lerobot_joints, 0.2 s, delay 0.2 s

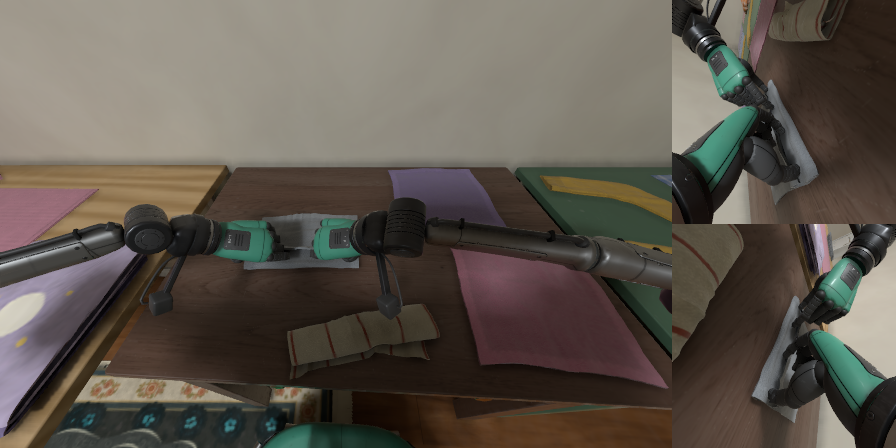R joints 87 41 -88 120 52 -49 -12, 492 8 796, 49 -2 -87, 2 100 -1, 37, tips 15 11 125, 15 82 126, 6 44 74, -10 40 66, -21 39 60. L joints 75 79 -77 127 88 -35 -58, 483 155 796, 49 0 -87, 0 100 0, 36, tips 15 -12 124, 15 -82 125, 6 -44 74, -10 -40 66, -21 -39 60. Torso joints 153. Base. Head 3 32. Camera 204 -19 1195, 69 6 -72, 5 -100 -3
{"right_j1.pos": 87.3, "right_j2.pos": 40.8, "right_j3.pos": -88.0, "right_j4.pos": 119.9, "right_j5.pos": 51.6, "right_j6.pos": -48.7, "right_j7.pos": -11.7, "right_grip.pos": 38, "right_thumb_x.pos": 14.7, "right_thumb_y.pos": 11.2, "right_thumb_z.pos": 124.6, "right_index_x.pos": 15.0, "right_index_y.pos": 82.3, "right_index_z.pos": 125.5, "right_middle_x.pos": 6.2, "right_middle_y.pos": 43.8, "right_middle_z.pos": 74.2, "right_ring_x.pos": -9.9, "right_ring_y.pos": 40.3, "right_ring_z.pos": 66.2, "right_little_x.pos": -20.9, "right_little_y.pos": 39.0, "right_little_z.pos": 59.8, "left_j1.pos": 75.1, "left_j2.pos": 78.6, "left_j3.pos": -76.8, "left_j4.pos": 126.7, "left_j5.pos": 87.6, "left_j6.pos": -34.9, "left_j7.pos": -57.9, "left_grip.pos": 38, "left_thumb_x.pos": 15.0, "left_thumb_y.pos": -11.5, "left_thumb_z.pos": 124.2, "left_index_x.pos": 15.0, "left_index_y.pos": -82.2, "left_index_z.pos": 125.3, "left_middle_x.pos": 6.2, "left_middle_y.pos": -43.8, "left_middle_z.pos": 74.1, "left_ring_x.pos": -9.7, "left_ring_y.pos": -40.0, "left_ring_z.pos": 66.2, "left_little_x.pos": -21.5, "left_little_y.pos": -39.0, "left_little_z.pos": 60.1, "t1.pos": 153.1, "forward.pos": 0.0, "left.pos": 0.0, "turn_left.pos": 0.0, "pan.pos": 3.0, "tilt.pos": 31.9}

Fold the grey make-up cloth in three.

{"right_j1.pos": 89.5, "right_j2.pos": 39.5, "right_j3.pos": -87.3, "right_j4.pos": 115.9, "right_j5.pos": 60.1, "right_j6.pos": -49.0, "right_j7.pos": -15.5, "right_grip.pos": 39, "right_thumb_x.pos": 14.8, "right_thumb_y.pos": 11.4, "right_thumb_z.pos": 124.7, "right_index_x.pos": 15.0, "right_index_y.pos": 82.5, "right_index_z.pos": 125.5, "right_middle_x.pos": 5.5, "right_middle_y.pos": 43.8, "right_middle_z.pos": 74.4, "right_ring_x.pos": -9.9, "right_ring_y.pos": 40.2, "right_ring_z.pos": 66.7, "right_little_x.pos": -20.6, "right_little_y.pos": 39.0, "right_little_z.pos": 59.9, "left_j1.pos": 76.6, "left_j2.pos": 75.7, "left_j3.pos": -75.2, "left_j4.pos": 122.8, "left_j5.pos": 92.3, "left_j6.pos": -39.6, "left_j7.pos": -59.5, "left_grip.pos": 38, "left_thumb_x.pos": 15.0, "left_thumb_y.pos": -11.4, "left_thumb_z.pos": 124.1, "left_index_x.pos": 15.0, "left_index_y.pos": -81.9, "left_index_z.pos": 125.3, "left_middle_x.pos": 6.7, "left_middle_y.pos": -43.8, "left_middle_z.pos": 74.2, "left_ring_x.pos": -9.7, "left_ring_y.pos": -39.8, "left_ring_z.pos": 66.6, "left_little_x.pos": -21.3, "left_little_y.pos": -39.8, "left_little_z.pos": 59.5, "t1.pos": 153.1, "forward.pos": -0.1, "left.pos": 0.0, "turn_left.pos": 0.0, "pan.pos": 3.0, "tilt.pos": 31.9}
